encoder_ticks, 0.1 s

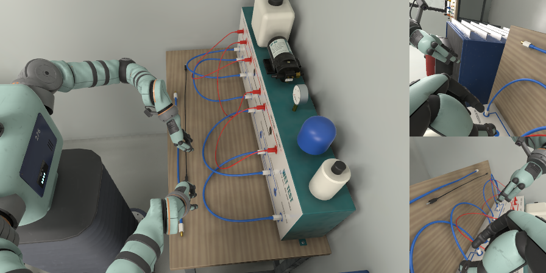R joints 101 68 -100 116 97 -27 -23, 481 -109 246, 47 0 -88, -2 100 -1, 12, tips 13 22 104, 13 57 105, 5 37 62. L joints 49 45 -34 120 80 -81 -10, 481 81 246, 58 3 -81, -4 100 1, 11, tips 13 -23 104, 13 -56 106, 5 -36 62. Torso joints 294. Base. Camera 483 -419 1011, 5 57 -82, 100 -9 0
3194,2826,905,3370,3152,1737,1786,12,13,22,104,13,57,105,5,37,62,2604,2562,1660,3415,2959,1128,1938,11,13,-23,104,13,-56,106,5,-36,62,294,0,0,2048

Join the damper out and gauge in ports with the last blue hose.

3193,2837,905,3380,3149,1739,1785,12,13,22,104,13,57,105,5,37,62,2609,2559,1656,3422,2955,1121,1950,11,13,-23,104,13,-56,106,5,-36,62,294,0,0,2048
